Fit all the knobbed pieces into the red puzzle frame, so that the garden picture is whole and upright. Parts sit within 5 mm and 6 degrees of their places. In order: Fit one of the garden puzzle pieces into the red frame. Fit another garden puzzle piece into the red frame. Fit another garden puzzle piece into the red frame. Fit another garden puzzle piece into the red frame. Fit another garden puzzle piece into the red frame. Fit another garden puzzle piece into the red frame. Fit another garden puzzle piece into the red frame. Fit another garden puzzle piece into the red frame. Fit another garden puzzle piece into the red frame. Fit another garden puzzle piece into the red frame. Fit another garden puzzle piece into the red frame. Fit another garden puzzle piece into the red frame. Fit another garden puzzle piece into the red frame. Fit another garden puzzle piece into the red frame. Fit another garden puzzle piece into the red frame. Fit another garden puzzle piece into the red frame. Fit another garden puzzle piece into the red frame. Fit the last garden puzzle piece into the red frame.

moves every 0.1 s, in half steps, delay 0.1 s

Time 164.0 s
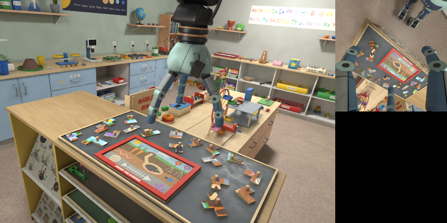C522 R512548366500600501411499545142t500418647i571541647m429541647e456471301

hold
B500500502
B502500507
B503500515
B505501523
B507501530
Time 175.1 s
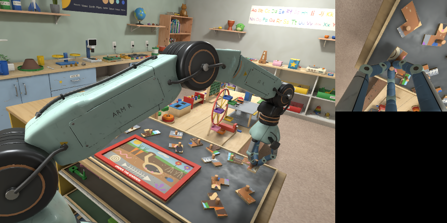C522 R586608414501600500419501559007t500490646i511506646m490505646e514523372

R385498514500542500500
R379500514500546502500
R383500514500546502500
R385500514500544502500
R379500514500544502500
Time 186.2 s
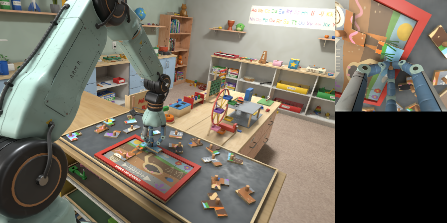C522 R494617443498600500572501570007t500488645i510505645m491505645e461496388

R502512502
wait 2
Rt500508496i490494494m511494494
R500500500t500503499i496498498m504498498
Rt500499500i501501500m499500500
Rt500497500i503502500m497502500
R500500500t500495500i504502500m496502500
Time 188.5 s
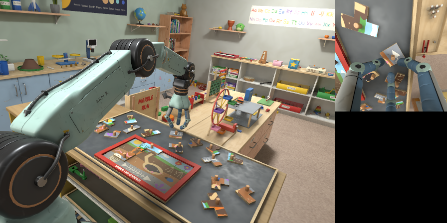C522 R520611478500600500595500531034t500474647i521512646m478512646e479529404

R500518502
hold
R500500500
hold
hold
R498516500t500512500i491494501m510495501
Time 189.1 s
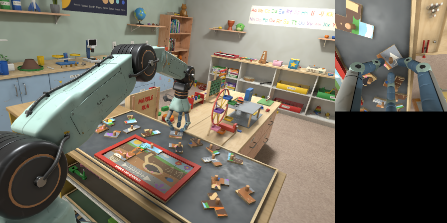C522 R520615479500600501595500531034t500474647i521512646m478512646e480531405

R496530502
R496528502t500513500i490494500m511494500
R498518500t500504499i495497498m505497498
R500510500t500508497i490494495m510494495
R500504500t500512494i485492491m514492491
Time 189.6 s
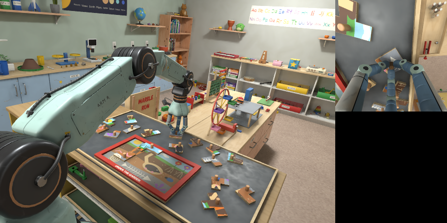C522 R520620479500600501595500531011t500487647i512507647m488507647e480533406

R500502500t500510496i488494494m512493494
Ri488494494
Rt500508496
R500498500
R500484500m511494493
R500470500
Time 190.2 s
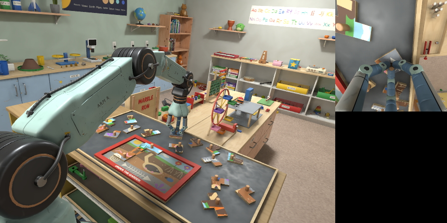C522 R520621479500600501595500531007t500489646i510506646m490506646e480533406

R500456500
R500448498500498502500
R497456486500486502500
R491472470498472500500
R480484445498446500500
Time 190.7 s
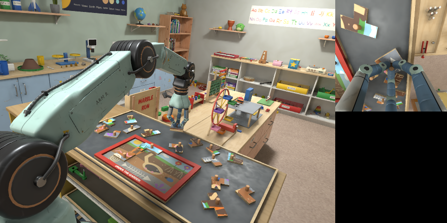C522 R519610478499600501594500535007t500489646i511506646m490506646e479527403

R473494423500424500500t500509495i487493493m512493493
R467496409500410500500t500510495i487492492m513493493
R466498403498404500500t500511494i485492491m514492491
R468500403498404500500t500512494i484491490m515492491
R468500405498406502500
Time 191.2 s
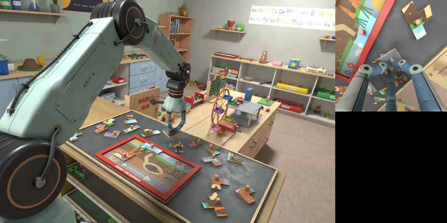C522 R512608457500600501549499587007t500489646i510506646m490506646e471504392

R466500403498404502500
R468500405498404500500t500511494
R468500403498404500500
R468500405498406500500
R466500405498404500500
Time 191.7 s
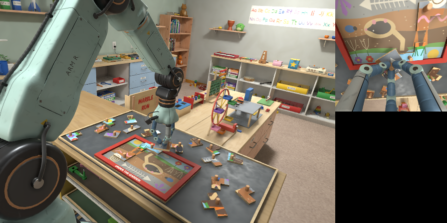C522 R504608430500600501462499592007t500490646i510506646m490506646e463489378

R467500407498406500500
R469500409498410500500
R471502419498420502500
R480510443498442502500
R489518466498464500500
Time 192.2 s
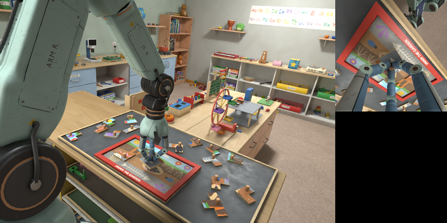C522 R495608405500600501405499532007t500490646i510506646m490506646e456479365

R495532486498482500500
R498540496
R500528500
R500510500
hold
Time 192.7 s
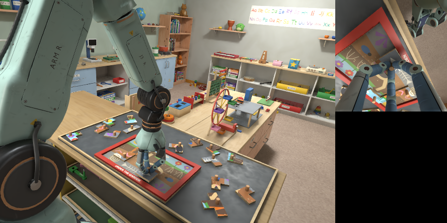C522 R494616401499600500401499516007t500490646i510506646m490506646e458481368

hold
hold
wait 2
R502500502500502500500
R506500502
R508500502498502500500
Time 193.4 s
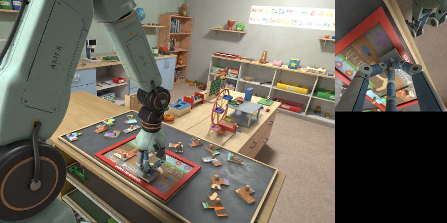C522 R494616401500600500401500516007t500490646i510506646m490506646e459481368

hold
R500504500
R500508500
R500512500
R500512500
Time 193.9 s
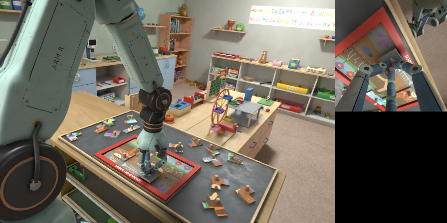C522 R495617401500600499401500517007t500490646i510506646m490506646e460482369

R498510498
hold
hold
Ri484492490
Rt500505497i492496496m507496496
Rt500499500i501500500m499500500
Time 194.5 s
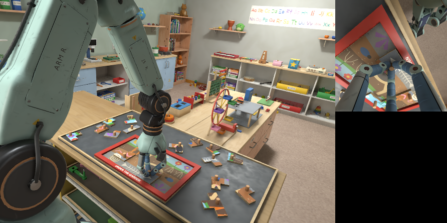C522 R495619401500600499401500517007t500490646i510506646m490506646e460483370

R500498500t500498500i502501500m498501500
Rt500496500i504502500m497502500
Rt500488500i510506500m490506500
R500496500t500487500i511506500m489507500
R500478500i508505500m492505500
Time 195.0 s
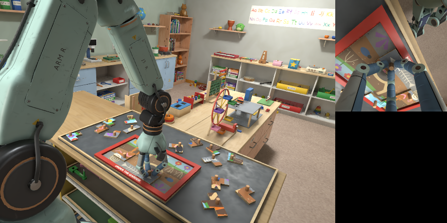C522 R495618401500600499401500517022t500481646i517509646m484509646e460483370

R504464498t500496500i503502500
R514464493500502502500
R533474485500504502500
R565486470500508500500
R590494457500512500500
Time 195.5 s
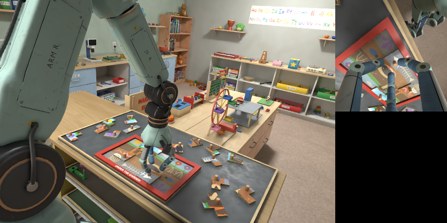C522 R500611398499600500402499519035t500474646i522512646m478513646e459480365

R604500450500512500500
R610500448500512498500
R610502448500514498500
R608502446500514498500
R604502450500512498500
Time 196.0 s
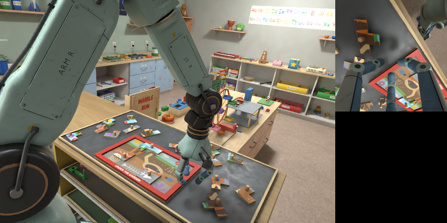C522 R529610385498600501405498531035t500474646i522512646m478513646e475483361

R594502455500510498500
R567508468500508498500
R539514481
R518522493
R504526498
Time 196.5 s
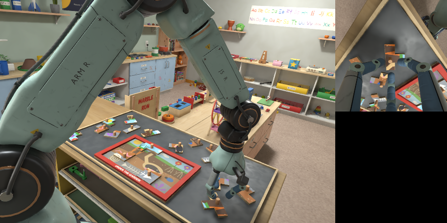C522 R548613376499600501407498538035t500474646i522512646m478513646e490488357

R500518500
R500506500500502500500
hold
hold
hold
R500512504500500498500t500511500i490495500m509494500
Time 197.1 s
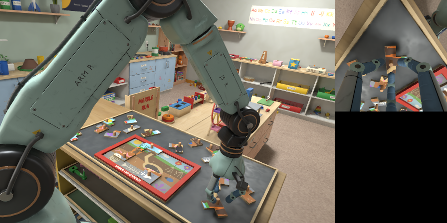C522 R548616376499600501408499538035t500474646i522512646m478513646e492490358

R500522506
R500522504498502498500t500512500i490494500m509494500
R500518502t500502499i498498499m502499499
R498510500500500500500t500506498i493496497m507496497
Rt500501500i498499500m501500500
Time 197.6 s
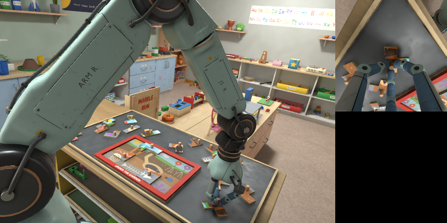C522 R548620377500600500408500539013t500486646i512507646m487507646e493492359

R500500500t500506498i493496497m507496497
Rt500509495i488493493m511494494
Rt500512494i485491491m514492492
R500496500
R500484500
